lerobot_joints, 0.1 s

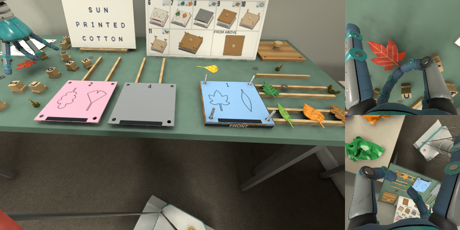R joints 97 99 -59 112 -59 112 133, 321 -401 1245, 0 0 -100, 0 100 0, 30, tips 0 -22 111, 96 0 108, 0 21 111, -96 0 108. L joints 51 87 -92 69 -67 51 80, 361 665 825, 0 1 -100, -8 100 1, 0, tips 0 5 111, 89 0 115, 0 -6 111, -86 0 117. Torso joints 485. Base. Head 25 50. Camera 146 33 1074, 58 27 -77, 42 -91 0
{"right_j1.pos": 96.6, "right_j2.pos": 98.8, "right_j3.pos": -59.0, "right_j4.pos": 112.1, "right_j5.pos": -58.5, "right_j6.pos": 112.4, "right_j7.pos": 133.1, "right_grip.pos": 24, "right_thumb_x.pos": 0.0, "right_thumb_y.pos": -22.0, "right_thumb_z.pos": 111.4, "right_index_x.pos": 96.1, "right_index_y.pos": 0.0, "right_index_z.pos": 108.4, "right_middle_x.pos": 0.0, "right_middle_y.pos": 21.4, "right_middle_z.pos": 111.2, "right_ring_x.pos": -96.1, "right_ring_y.pos": 0.0, "right_ring_z.pos": 108.4, "left_j1.pos": 51.5, "left_j2.pos": 87.0, "left_j3.pos": -92.4, "left_j4.pos": 69.0, "left_j5.pos": -66.6, "left_j6.pos": 50.6, "left_j7.pos": 79.8, "left_grip.pos": 0, "left_thumb_x.pos": 0.0, "left_thumb_y.pos": 5.2, "left_thumb_z.pos": 111.0, "left_index_x.pos": 88.6, "left_index_y.pos": 0.0, "left_index_z.pos": 114.9, "left_middle_x.pos": 0.0, "left_middle_y.pos": -6.4, "left_middle_z.pos": 110.9, "left_ring_x.pos": -85.8, "left_ring_y.pos": 0.0, "left_ring_z.pos": 116.9, "t1.pos": 485.4, "forward.pos": 0.0, "left.pos": 0.0, "turn_left.pos": 0.0, "pan.pos": 25.1, "tilt.pos": 50.0}

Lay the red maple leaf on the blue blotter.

{"right_j1.pos": 96.5, "right_j2.pos": 98.8, "right_j3.pos": -59.0, "right_j4.pos": 112.1, "right_j5.pos": -58.6, "right_j6.pos": 112.4, "right_j7.pos": 133.1, "right_grip.pos": 24, "right_thumb_x.pos": 0.0, "right_thumb_y.pos": -22.1, "right_thumb_z.pos": 111.4, "right_index_x.pos": 96.6, "right_index_y.pos": 0.0, "right_index_z.pos": 108.0, "right_middle_x.pos": 0.0, "right_middle_y.pos": 21.7, "right_middle_z.pos": 111.4, "right_ring_x.pos": -96.6, "right_ring_y.pos": 0.0, "right_ring_z.pos": 108.0, "left_j1.pos": 56.1, "left_j2.pos": 92.3, "left_j3.pos": -91.6, "left_j4.pos": 76.9, "left_j5.pos": -70.1, "left_j6.pos": 55.1, "left_j7.pos": 81.1, "left_grip.pos": 0, "left_thumb_x.pos": 0.0, "left_thumb_y.pos": 2.0, "left_thumb_z.pos": 108.4, "left_index_x.pos": 88.0, "left_index_y.pos": 0.0, "left_index_z.pos": 115.3, "left_middle_x.pos": 0.0, "left_middle_y.pos": -1.5, "left_middle_z.pos": 107.3, "left_ring_x.pos": -89.0, "left_ring_y.pos": 0.0, "left_ring_z.pos": 114.3, "t1.pos": 485.5, "forward.pos": 0.0, "left.pos": 0.0, "turn_left.pos": 0.0, "pan.pos": 24.9, "tilt.pos": 50.0}
